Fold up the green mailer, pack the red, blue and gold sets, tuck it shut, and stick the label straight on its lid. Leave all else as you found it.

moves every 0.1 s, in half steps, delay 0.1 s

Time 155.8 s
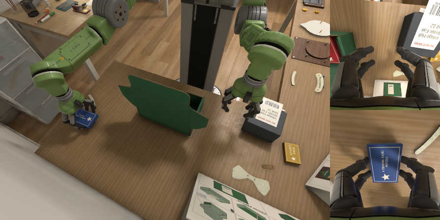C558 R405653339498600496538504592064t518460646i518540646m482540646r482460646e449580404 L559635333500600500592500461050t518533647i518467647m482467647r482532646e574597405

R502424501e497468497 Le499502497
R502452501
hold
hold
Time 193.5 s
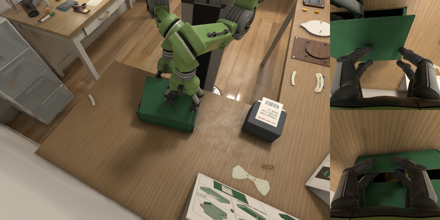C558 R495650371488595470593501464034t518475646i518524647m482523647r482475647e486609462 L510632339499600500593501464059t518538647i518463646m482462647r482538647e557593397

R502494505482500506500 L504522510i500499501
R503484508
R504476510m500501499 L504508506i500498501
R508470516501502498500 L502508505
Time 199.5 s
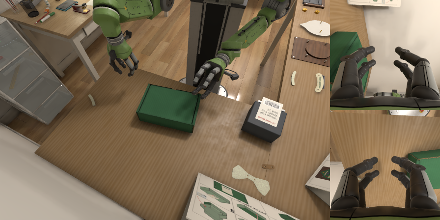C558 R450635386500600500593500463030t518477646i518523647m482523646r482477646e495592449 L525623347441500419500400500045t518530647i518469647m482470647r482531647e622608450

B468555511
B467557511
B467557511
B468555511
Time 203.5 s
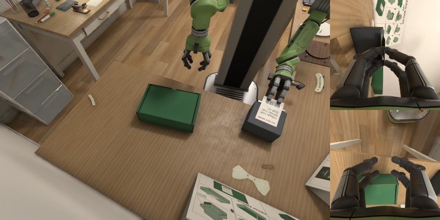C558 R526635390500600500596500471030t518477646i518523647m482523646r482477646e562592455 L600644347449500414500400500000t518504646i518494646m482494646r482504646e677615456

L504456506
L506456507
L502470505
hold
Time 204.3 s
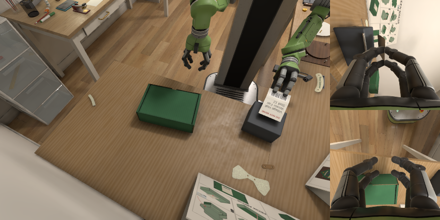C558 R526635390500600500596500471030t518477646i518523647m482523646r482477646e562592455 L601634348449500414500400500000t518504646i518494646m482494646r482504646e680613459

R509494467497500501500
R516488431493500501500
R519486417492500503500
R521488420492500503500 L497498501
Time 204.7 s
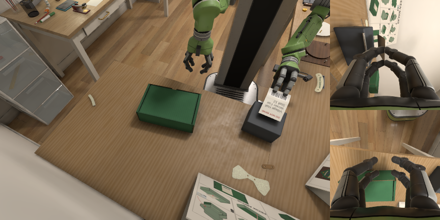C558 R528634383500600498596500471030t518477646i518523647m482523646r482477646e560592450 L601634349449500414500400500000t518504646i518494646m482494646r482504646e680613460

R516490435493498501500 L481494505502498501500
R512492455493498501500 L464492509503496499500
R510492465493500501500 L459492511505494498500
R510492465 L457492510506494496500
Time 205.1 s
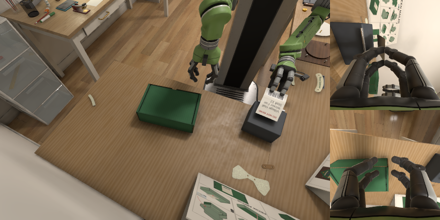C558 R531632368498600494596500471030t518477646i518523647m482523646r482477646e558592441 L597634349451501413500400499000t518504646i518494646m482494646r482504646e680613457

R513490449493500501500 L441490512509492495500
R516490431492500503500 L420488514510490496500
R518488421492498503500 L407488515513488495500
R519486419491498501500e500496470 L404486516514486493500e424496449
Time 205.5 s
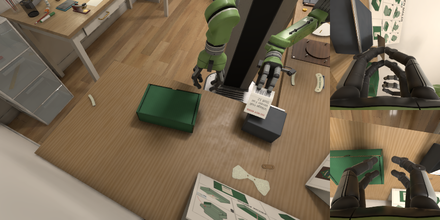C558 R534630356496599490596501471030t518477646i518523647m482523646r482477646e558591433 L584632351456508410498400493000t518504646i518494646m482494646r482504646e676614447

R519486419490500502500e499480445 L405484521514488493500e452494474
R519486419490500502500e500486468 L406484522513488495500e404490464
R521484420490500502500 L405486519514486493500
R521484420490500502500 L406482517513486495500
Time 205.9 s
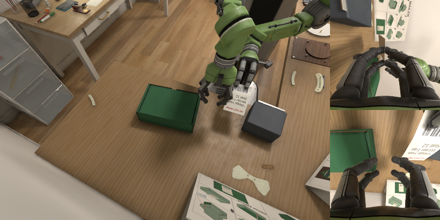C558 R537628338495599484596500472030t518477646i518523647m482523646r482477646e558587420 L563630355466518408495402483000t518504646i518494646m482494646r482504646e657613437

R515490443 L436490512510490496500
R507494477 L474494506
hold
L506496502502502501500
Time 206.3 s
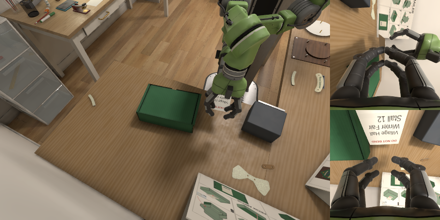C558 R540626325494598481596500472030t518477646i518523647m482523646r482477646e558582412 L549628357474525407493403476000t518504646i518494646m482494646r482504646e641610434

hold
hold
hold
hold
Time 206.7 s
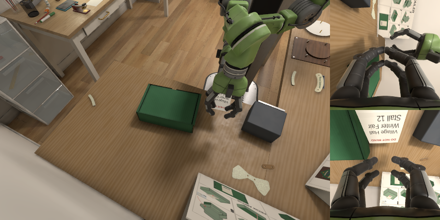C558 R540626326494598480596500472030t518477646i518523647m482523646r482477646e558582412 L549627358473526407493403475000t518504646i518494646m482494646r482504646e641610434

hold
L502500501
hold
hold
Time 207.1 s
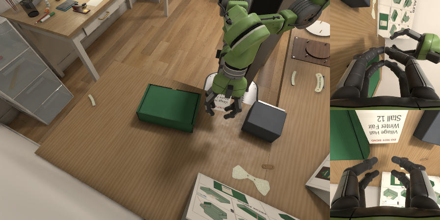C558 R540626326494598480596500472030t518477646i518523647m482523646r482477646e558582412 L549628357473526407493403475000t518504646i518494646m482494646r482504646e641610434

L502498501
hold
B501498500
B502492500
B504481500
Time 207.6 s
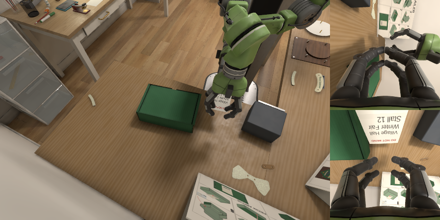C558 R540626326494598480596500472030t518477646i518523647m482523646r482477646e558582412 L549628357473526407493403475000t518504646i518494646m482494646r482504646e641610434

B507470500
B510460500
B512452500
B513446501
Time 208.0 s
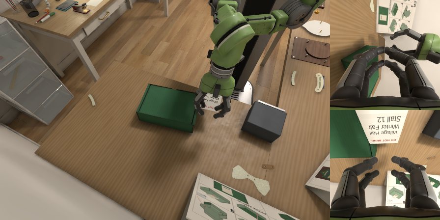C558 R529625326494598480596501472030t518477646i518523647m482523646r482477646e546582413 L538627358473526407493403475000t518504646i518494646m482494646r482504646e628610435

B514445501
B513446500
B512450500
B511455500
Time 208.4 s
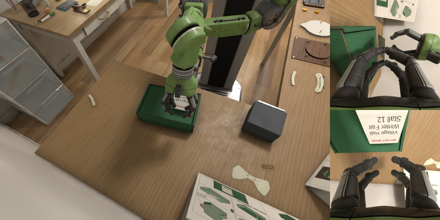C558 R503626328494598480596500472030t518477646i518523647m482523646r482477646e521582414 L512628359473526407493403475000t518504646i518494646m482494646r482504646e604610436

B509464500
B506474500
B504485500
L510496502499500502500
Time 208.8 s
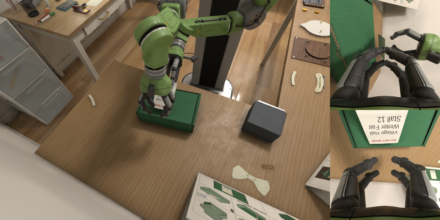C558 R487626329495598480596500472030t518477646i518523647m482523646r482477646e505582415 L496628360473526407493403475000t518504646i518494646m482494646r482504646e588610437

L508496501
hold
hold
hold
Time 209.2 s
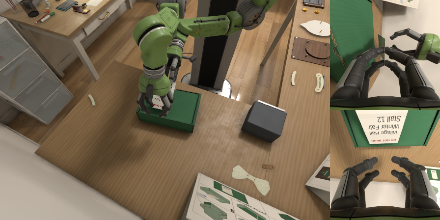C558 R486625328494598480596500472030t518477646i518523647m482523646r482477646e503582415 L495627360473526407493403475000t518504646i518494646m482494646r482504646e586610437

hold
hold
hold
hold
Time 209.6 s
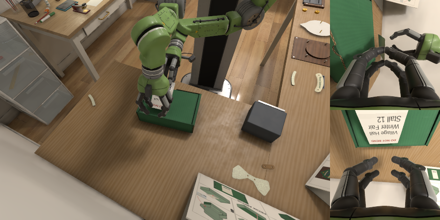C558 R485626329494598480596500472030t518477646i518523647m482523646r482477646e503582415 L494628360473526407493403475000t518504646i518494646m482494646r482504646e586610437

R506506507 L504512495
R506514511 L503524488500498500500
R506522516 L501528492
R506526518 L501524498i500532479r500468479
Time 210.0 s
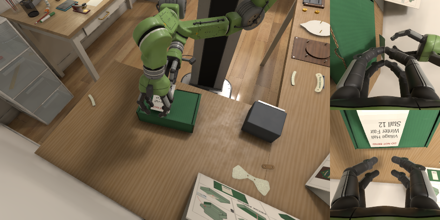C558 R486627329494598480596500472030t518477646i518523647m482523646r482477646e503584416 L495631359474526407493403475000t518504646i518494646m482494646r482504646e585610437

R507528520 L502520501
R507528520 L503514503
R508528518 L504508506
R506526516 L503508508
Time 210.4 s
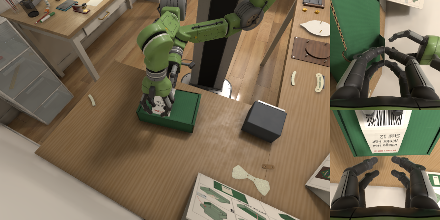C558 R487634333494598480596500472030t518477646i518523647m482523646r482477646e504588420 L494635358474526407493403475000t518504646i518494646m482494646r482504646e585610436

R506524511 L503510508
R503522508 L504508506
R502522505 L503504503
R501520503
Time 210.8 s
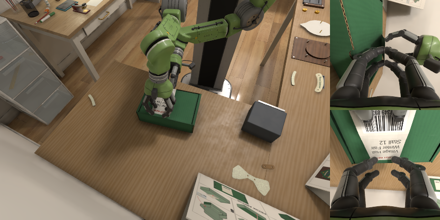C558 R488639335494598480596500472030t518477646i518523647m482523646r482477646e505591423 L495637359474526407493403475000t518504646i518494646m482494646r482504646e585610437

R502516501
R501512503
R501510503
hold
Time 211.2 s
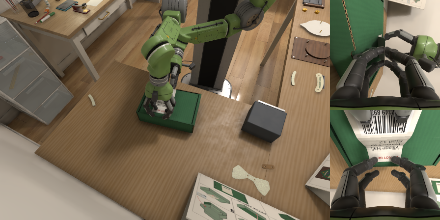C558 R488642336494598480596500472029t518477646i518522646m482523646r482477646e505592423 L495638359474526407493403475000t518504646i518494646m482494646r482504646e585610437

Ri500501501
Rt500500501i500502501
Lt501484490i500525485m500525485r500475485
Lt500494497i500509496m500509496r500491496
Lt500501500i500499500m500499500r500501500
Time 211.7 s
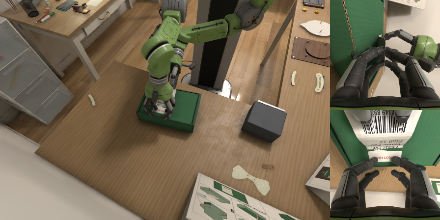C558 R487642336494598480596500472029t518477646i518522646m482523646r482477646e505592423 L495638359474526407493403475000t518504646i518494646m482494646r482504646e585610437

Rt501500501 Lt500501500m500499500r500501500
Ri500502501 Lt500502500i500498500m500499500r500501500
Lt500502500i500498500m500499500r500502500
Lt500506500i500494500m500495500r500507500
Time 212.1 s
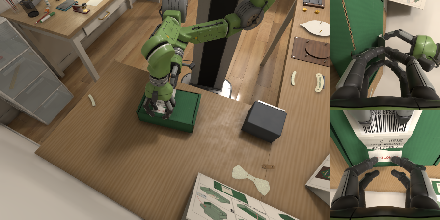C558 R487642336494598480596500472029t519478647i518523646m482523646r482477646e505592423 L495637360474526407493403475000t518506646i518492646m482492647r482507647e585610437

Rt500499500 Lt500507500i500491500m500492499r500509499
Lt500506500i500491500m500493500r500507500
Lt500504500i500492500m500497500
hold
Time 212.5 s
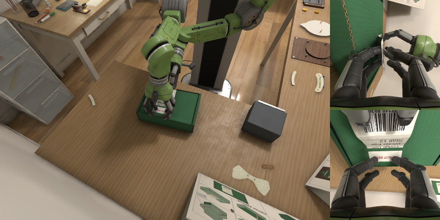C558 R487642335494598480596500472029t519477647i518523646m482523646r482477646e505592423 L495637360474526407493403475012t518513646i518485646m482485646r482514646e585610437

hold
Li500498501
Li500499501
Li500500501
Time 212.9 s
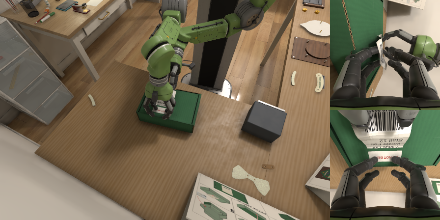C558 R487642335494598480596500472029t519477647i518523646m482523646r482477646e505592423 L495637360474526407493403475018t518515646i518481646m482484646r482515647e585610437

Rt500499500i500503501 Li500501500
L501498503i500502500m500501500
Ri500503502 L504496510i500502500
Rt499499501 L508494523i500502500
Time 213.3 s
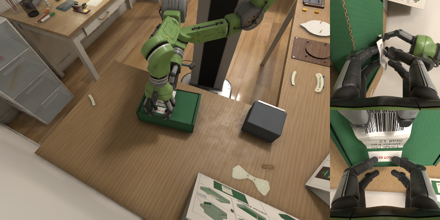C558 R487642335494598480596500472030t519477646i518522646m482523646r482477646e505592423 L495637360474526407493403475018t518515646i518481647m482485646r482515647e585610437

L513488540i500502500
L517488557i500505499
L523506579510502498500
L525536586518502494500
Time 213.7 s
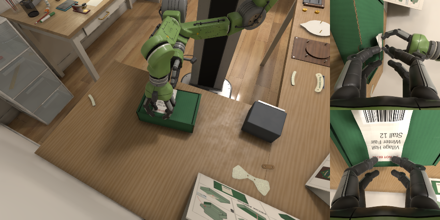C558 R488642336495598480596500472029t518477647i518523647m482523646r482477646e505592423 L497636366474526407493403475017t518515646i518482647m482485646r482515647e589611439

L515566552520500493500
Ri500504501 L502584510522500494500
L494568482515500495500
Rt500498500 L492538473
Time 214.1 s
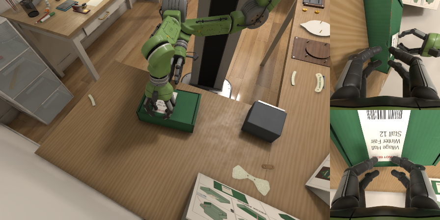C558 R488642336494598480596500472029t518477647i518522647m482523646r482477646e505592423 L500649379474540412489408462015t518515646i518484647m482485646r482515647e592612441

L493516475
R502508505 L498504484
R504508512504500500500t501498501i500504502 L499498493
R508510523512500498500 Lt500501501
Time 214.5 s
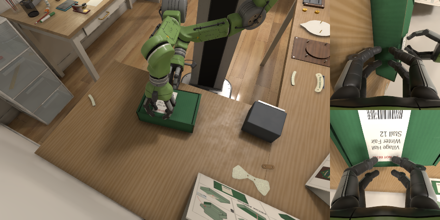C558 R488642336494598480596500472030t518477646i518523646m482523646r482477646e505592423 L499654374475542413488409459014t518514646i518484647m482485646r482515647e589612440

R510510534515500495500
R513512542518500494500
R515512547517500496500 Lt500502501
R515512552512500498500t500501500
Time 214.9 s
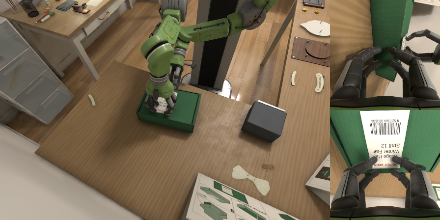C558 R489643341497599488596500472033t519476647i518524647m482523646r482477646e505591423 L499654374475542413488409459013t518513646i518484647m482485646r482514646e589612440

R515512552 Lt501503501
R516510550i500502501 Lt501503502
R515508547 Lt501504502r500502500
R513506542 Lt500504502r500501500
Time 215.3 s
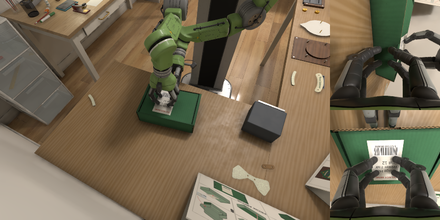C558 R492644352498600494596500472032t519477647i518524647m482523646r482477646e507594431 L499654374475542413488409459013t519514646i518484647m482485646r482514647e589612440

R509490525i500501500
R504476510
R502476501i500499499 L501498498t500503501
R502490501502500501500i500498499
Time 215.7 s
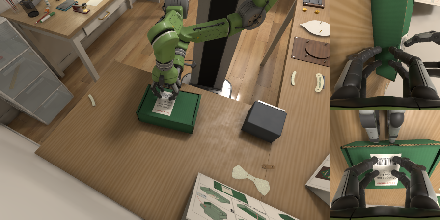C558 R494641357498600494596500472032t519477647i518525647m482523646r482477646e508595435 L499654374475542413488409459015t519516647i518484647m482485646r482515647e589612440

hold
hold
Lt500501500
hold
Lt500500499
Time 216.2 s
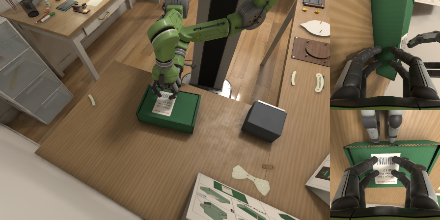C558 R494640357498600495596500472031t519477647i518523646m482523646r482477646e508594435 L499654374475542413488409459017t519517648i518484647m482485646r482515647e589612440

L503500503t500498499
hold
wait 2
R499480493497500501500t500495499i500505500m500505500r500495500 L505496513t500505500i500495500m500494500r500505500
R497462486493500501500 L510492528t500511500i500489500m500488500r500511500
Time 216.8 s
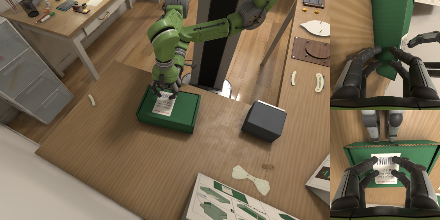C558 R494640357498600495596500472031t519477647i518523646m482523646r482477646e508594435 L499654374475542413488409459015t519516647i518484647m482485646r482515647e589612440

R496456483493500501500t500496500i500504500 L513484542t500512500i500488500m500487500r500512500
R496456483493500501500 L516478550m500491500
R497456481492500503500m500501500r500499500 L516472546
R498458484492500503500 L511472535
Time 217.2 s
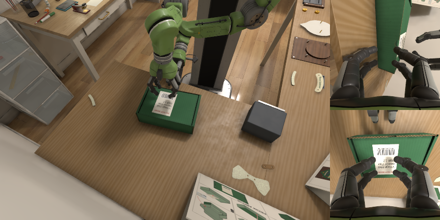C558 R493633354497600491596500472040t519472647i518528646m482527646r482473647e507592432 L501652381474542413488409459036t519526647i518475647m482475647r482525647e593612442

R499474491 L507482520
hold
R500498500
hold
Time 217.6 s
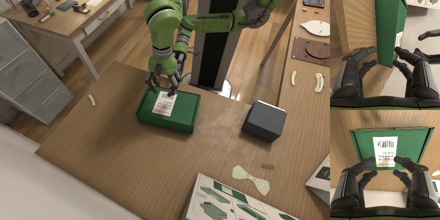C558 R492626351496599487596500472040t519472647i518528646m482528646r482472647e507590431 L503647387474542413488409459040t519528647i518472647m482472647r482528647e595612442

hold
hold
hold
hold
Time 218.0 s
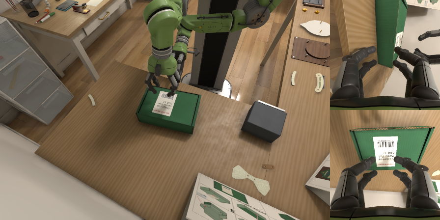C558 R492626351496599487596500472040t519472647i518528646m482528646r482472647e507590431 L502647387475542413488409459040t519528647i518472647m482472647r482528647e595612442

hold
hold
hold
hold
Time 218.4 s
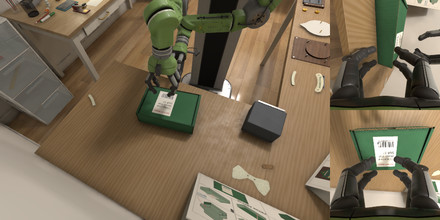C558 R492626351496599487596500472040t519472647i518528646m482528646r482472647e507590431 L502647387475542413488409459040t519528647i518472647m482472647r482528647e595612442

done
